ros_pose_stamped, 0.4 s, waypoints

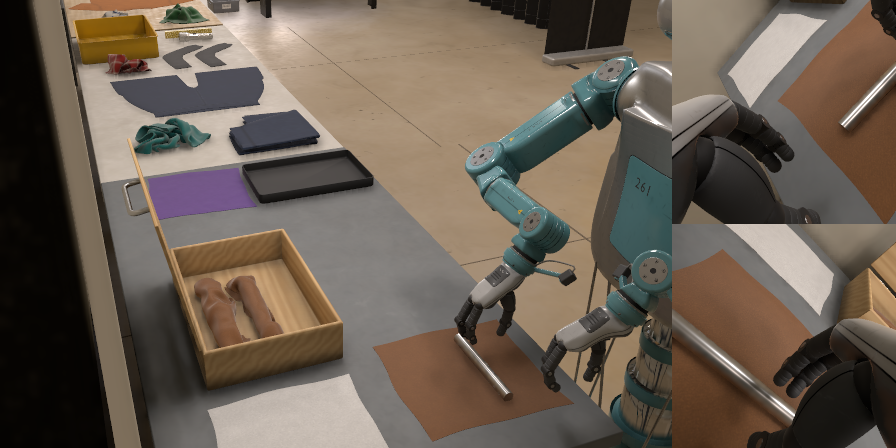R 435 -35 899, 1 0 -100, 100 -1 1, 46, tips 15 16 124, 21 77 125, 4 77 125. L 397 163 943, 1 0 -100, -99 12 -1, 48, tips 15 -16 125, 21 -78 125, 4 -79 126. Base. Camera 1070 892 1736, -30 -82 -48, -94 34 0
right_pose: {position: {x: 0.4354, y: -0.0350, z: 0.8990}, orientation: {x: 0.711, y: 0.704, z: 0.004, w: 0.002}}
right_gripper: {position: 0.0456}
right_thumb: {thumb_x: 0.0153, thumb_y: 0.0164, thumb_z: 0.1241}
right_index: {index_x: 0.0210, index_y: 0.0770, index_z: 0.1251}
right_middle: {middle_x: 0.0036, middle_y: 0.0770, middle_z: 0.1252}
left_pose: {position: {x: 0.3974, y: 0.1630, z: 0.9429}, orientation: {x: -0.664, y: 0.748, z: -0.003, w: 0.002}}
left_gripper: {position: 0.0477}
left_thumb: {thumb_x: 0.0145, thumb_y: -0.0158, thumb_z: 0.1247}
left_index: {index_x: 0.0211, index_y: -0.0782, index_z: 0.1252}
left_middle: {middle_x: 0.0038, middle_y: -0.0787, middle_z: 0.1256}
base: {forward: 0.0000, left: 0.0000, turn_left: 0.000}

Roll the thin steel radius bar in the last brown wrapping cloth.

right_pose: {position: {x: 0.3955, y: -0.1010, z: 0.8855}, orientation: {x: 0.721, y: 0.693, z: 0.008, w: 0.006}}
right_gripper: {position: 0.0470}
right_thumb: {thumb_x: 0.0153, thumb_y: 0.0155, thumb_z: 0.1241}
right_index: {index_x: 0.0210, index_y: 0.0771, index_z: 0.1251}
right_middle: {middle_x: 0.0036, middle_y: 0.0780, middle_z: 0.1252}
left_pose: {position: {x: 0.3952, y: 0.1214, z: 0.8844}, orientation: {x: -0.691, y: 0.722, z: -0.004, w: 0.005}}
left_gripper: {position: 0.0481}
left_thumb: {thumb_x: 0.0147, thumb_y: -0.0161, thumb_z: 0.1247}
left_index: {index_x: 0.0210, index_y: -0.0777, index_z: 0.1252}
left_middle: {middle_x: 0.0038, middle_y: -0.0788, middle_z: 0.1256}
base: {forward: 0.0000, left: -0.0002, turn_left: 0.000}
